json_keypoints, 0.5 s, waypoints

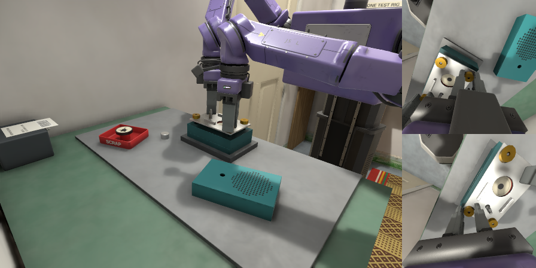R 484 -122 97, 0 1 -100, 55 83 1, 27. L 516 12 97, 1 0 -100, 81 59 1, 21. Base. Camera 867 448 325, -47 -78 -42, -86 51 2
{"right": {"points": [484.1, -123.2, 216.6, 471.1, -141.7, 96.4, 496.8, -102.8, 96.7]}, "left": {"points": [515.0, 11.8, 216.8, 532.2, 24.2, 96.9, 499.0, -0.2, 96.6]}, "base": [0.0, 0.0, 0.000]}

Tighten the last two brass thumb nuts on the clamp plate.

{"right": {"points": [485.3, -122.0, 215.2, 488.8, -145.9, 95.1, 481.7, -97.2, 95.3]}, "left": {"points": [514.5, 11.9, 215.5, 520.6, 40.1, 95.6, 508.7, -14.9, 95.3]}}
